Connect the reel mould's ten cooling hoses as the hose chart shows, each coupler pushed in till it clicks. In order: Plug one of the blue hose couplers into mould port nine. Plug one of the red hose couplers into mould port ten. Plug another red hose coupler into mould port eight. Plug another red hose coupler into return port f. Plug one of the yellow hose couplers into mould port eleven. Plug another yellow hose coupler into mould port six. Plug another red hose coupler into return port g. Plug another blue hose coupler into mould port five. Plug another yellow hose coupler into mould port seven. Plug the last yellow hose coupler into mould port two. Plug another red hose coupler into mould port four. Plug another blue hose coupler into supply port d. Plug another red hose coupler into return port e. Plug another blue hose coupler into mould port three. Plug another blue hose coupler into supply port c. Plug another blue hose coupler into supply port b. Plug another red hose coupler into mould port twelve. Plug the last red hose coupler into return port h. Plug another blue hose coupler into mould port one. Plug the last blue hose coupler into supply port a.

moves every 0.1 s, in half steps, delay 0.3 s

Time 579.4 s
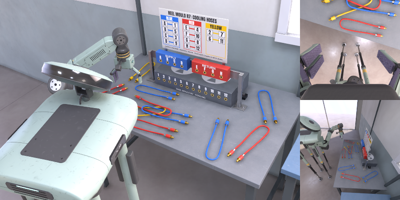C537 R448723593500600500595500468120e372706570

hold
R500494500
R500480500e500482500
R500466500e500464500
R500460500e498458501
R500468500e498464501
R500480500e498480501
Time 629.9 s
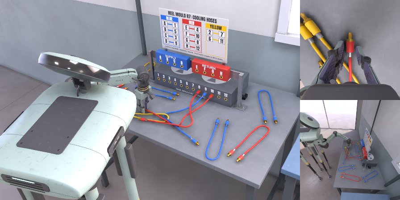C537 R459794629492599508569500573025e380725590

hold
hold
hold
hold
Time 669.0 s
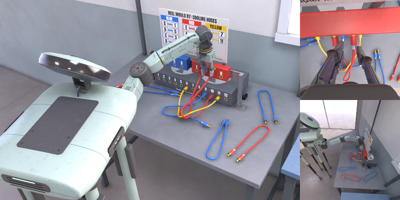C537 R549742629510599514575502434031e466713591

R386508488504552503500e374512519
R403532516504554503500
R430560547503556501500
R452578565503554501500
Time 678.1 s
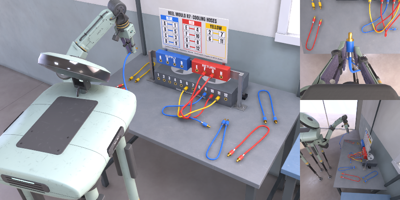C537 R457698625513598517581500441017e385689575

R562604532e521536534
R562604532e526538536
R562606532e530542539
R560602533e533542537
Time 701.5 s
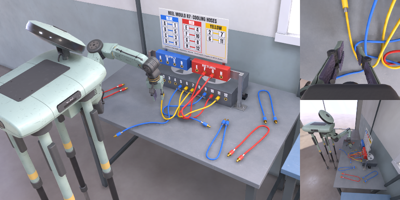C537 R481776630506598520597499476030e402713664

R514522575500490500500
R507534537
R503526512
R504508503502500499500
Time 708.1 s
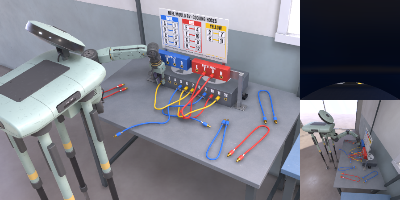C537 R486785680512598517581500441017e389729667

R499500498500502500500
R500498500
R500482500
R492464497
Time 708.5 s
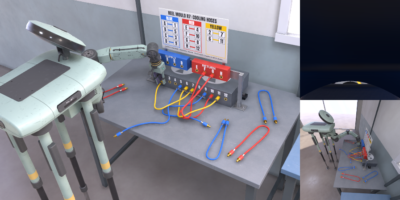C537 R486785680513598517581500441030e388729667

R462458485500506500500
R432464470500514500500e430482483
R409480464500518500500e408492475
R399494460500520500500e396506468
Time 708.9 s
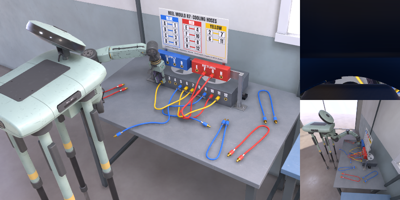C537 R485781680512598516580500440030e388727667

R396504459498522501500e392516461
R395508457498522501500e392518452
R395510457498522501500
R399510464498520501500
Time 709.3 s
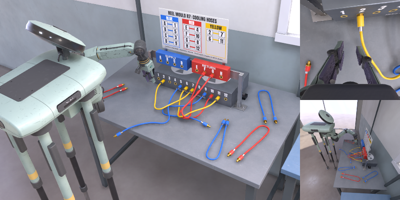C537 R468776673515598516573500431030e369726662

R408512489498518501500
R420512518499516503500
R434512543499512503500e454524460
R448510554498510501500e471516472
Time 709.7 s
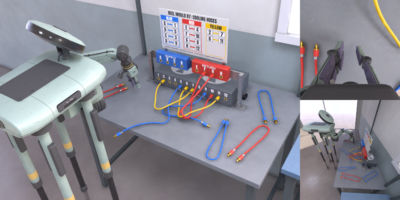C537 R445777664517598513561500421030e346732650

R452508557500510500500e477512475
R452508557501508502500
R460506546501506502500
R469504537500506500500
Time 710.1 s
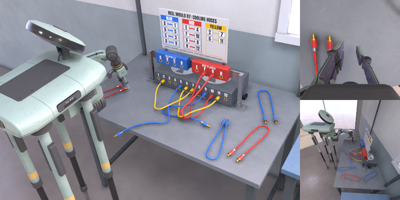C537 R431780672518598510552499415030e334738641

R484504521
R495502507
hold
hold
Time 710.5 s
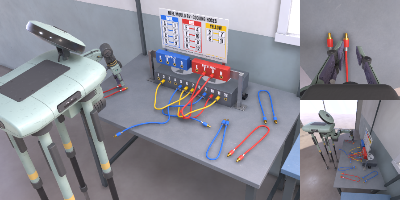C537 R422781682519598509547499412030e331741638

hold
R500500500
R500510500501500502500
R499526503
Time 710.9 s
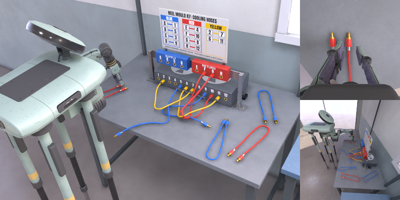C537 R421781683519598509547499412030e331741638

R500542504
R498550505501500502500e499520498
R499548503e499518498
R498538501e498516496
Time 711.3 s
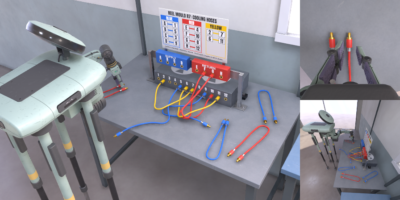C537 R421785683518598510547500412030e331742638

R498526501
R500510500
hold
hold
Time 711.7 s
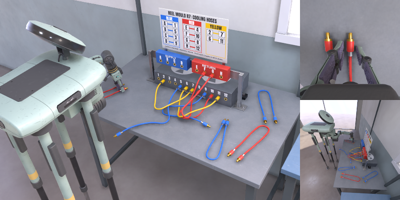C537 R421794684517598510547501412030e331747637

R500502500500500500470
hold
hold
hold
hold
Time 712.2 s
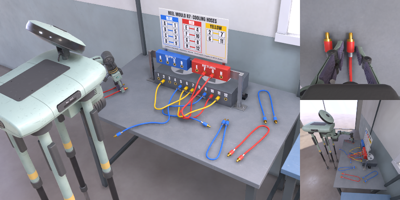C537 R421795684517598510547501412030e331747637

hold
hold
hold
hold
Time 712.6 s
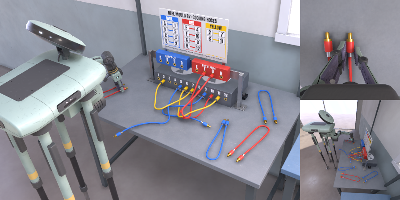C537 R421795684517598510547501412017e331747637

hold
R502490499
R500474500
R500452500
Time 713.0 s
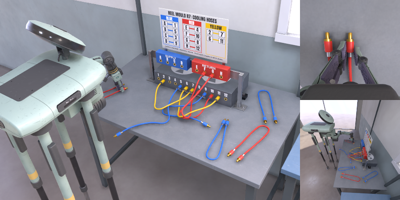C537 R421795684517598510547501412017e331747637

R500434500
R500434500
R500446500e504464503
R500464500
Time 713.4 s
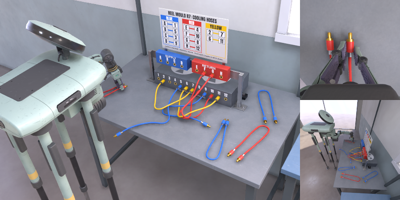C537 R421790684517598510547501412017e331745638

hold
hold
hold
hold
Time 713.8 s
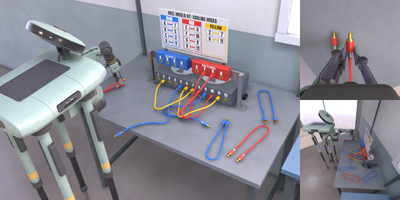C537 R421778684517598510547501412017e332738638

R507482492498498501500
R516462479498494501500
R527436463500490500500
R534418455500488500500e519444511
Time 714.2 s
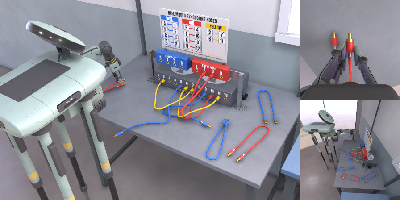C537 R421778684517598510547501412017e332738638

R539408448497486499500e525428510
R542408444497484499500
R545412441497484499500
R550422434498484501500
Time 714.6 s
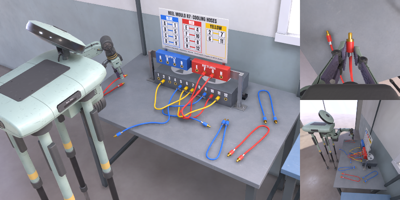C537 R426765677516598511553501415017e335730640

R561446424500484500500e544428508
R571470417500484500500e553436514
R585488428497484499500e576462539
R597498449497484499500e600486561
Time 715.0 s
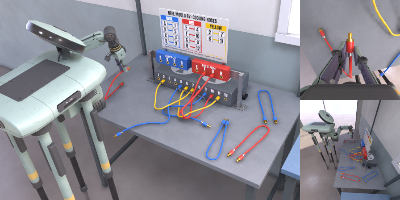C537 R436746664515598512563500422017e342714642

R607506482499484498500e614494561
R609510510499484498500e615502555
R606530522499484498500e610516549
R597554527502486499500e593520537
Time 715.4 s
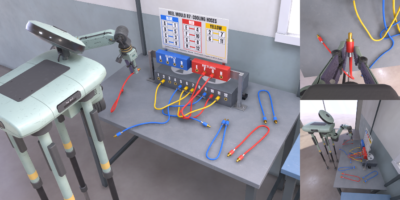C537 R454742649513598514572500431017e359705650

R583576525502490499500e573524527
R569588523501494497500e558532523
R563596521e552538521
R561600522e552544521
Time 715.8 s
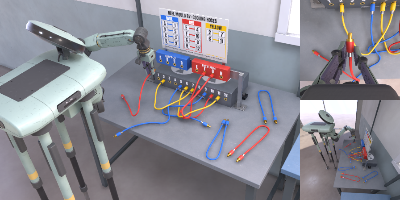C537 R476749651511598515580500439017e383706660

R554596525e546546518
R546590527e540544514
R532570529
R519550526
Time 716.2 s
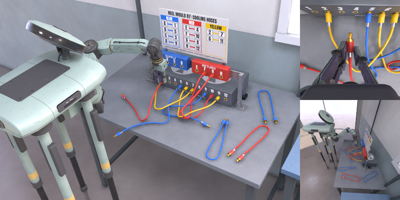C537 R491768656511598515581500442017e395714664

R508526516
hold
hold
hold
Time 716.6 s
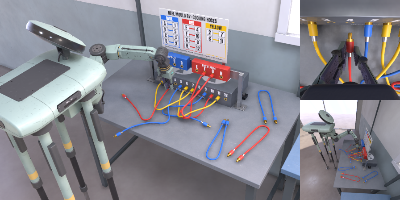C537 R498784661511598515581500442017e402722667

R507500510
R511500519501498502500
R511500519
R512500516
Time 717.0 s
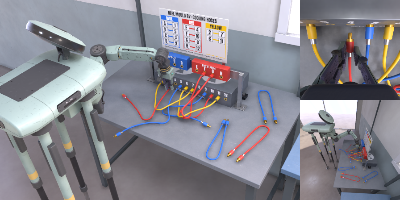C537 R499785662512598516581499442017e402722667

R513500518502500499500
R514500520504500498500
R517500525505500496500e506498499
R517500527506500495500e506498499
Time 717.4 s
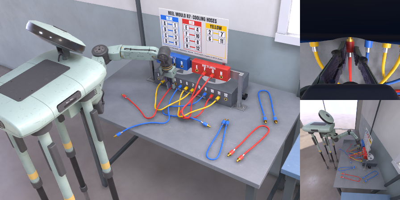C537 R502785665511598516582500442017e405723667

R517500527e506498499
hold
hold
R505500511503500496500
